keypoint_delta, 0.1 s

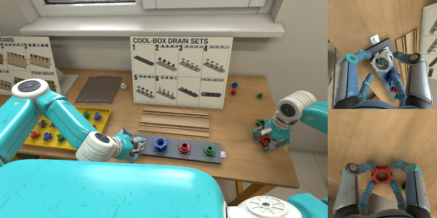R 349 616 316, 0 100 1, 40 -1 91, 58, tips 0 -35 123, 36 0 123, 0 36 123, -36 0 123. L -161 573 295, 21 85 47, -33 -39 86, 66, tips 0 40 123, 39 0 123, 0 -40 123, -39 0 123. Base. Camera 630, -6 78 63, 100 8 0

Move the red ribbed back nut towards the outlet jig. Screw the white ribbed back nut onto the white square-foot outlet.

R499501500499499496503499504t500500500i500500500m500500500r500500500 L501510503500496506503501499t500500500i500500500m500500500r500500500 B500500500
